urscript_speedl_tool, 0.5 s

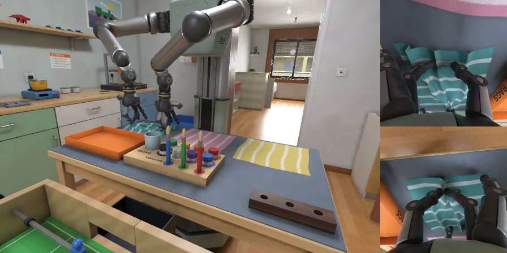R -301 283 1021, 1 100 0, 46 -1 89, 0, tips 0 -9 143, 23 77 145, 0 7 145, -23 89 140. L -123 298 971, -1 100 -3, -45 -3 -89, 32, tips 0 23 145, 23 -100 132, 0 -26 147, -23 -102 130. Base. Camera 318, 1 29 96, 100 -2 0

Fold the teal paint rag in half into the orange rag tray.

speedl(in_tool([0.000, 0.000, 0.000, 0.00, 0.00, 0.00]), a=5) # right
rq_move(255) # right
set_thumb([0.000, 0.000, 0.000]) # right
set_index([0.000, 0.000, 0.000]) # right
set_middle([0.000, 0.000, 0.000]) # right
set_ring([0.000, 0.000, 0.000]) # right
speedl(in_tool([0.000, 0.019, 0.001, 0.00, 0.00, 0.00]), a=5) # left
rq_move(229) # left
set_thumb([0.000, 0.000, 0.000]) # left
set_index([0.000, 0.000, 0.000]) # left
set_middle([0.000, 0.010, -0.001]) # left
set_ring([0.000, 0.000, 0.000]) # left
set_base([0.000, 0.000, 0.000])
